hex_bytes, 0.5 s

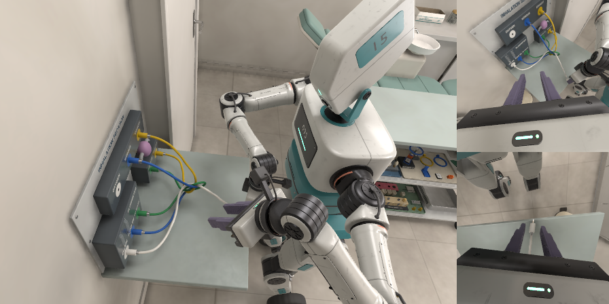R 167 925 563, -1 100 0, -30 0 -95, 40. L 45 623 363, -47 77 43, 68 0 73, 40. Base. Camera 996, 7 74 67, 100 -10 0

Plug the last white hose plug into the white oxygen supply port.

74E8059D27F7827800AF2800800800800800800AF2800800800
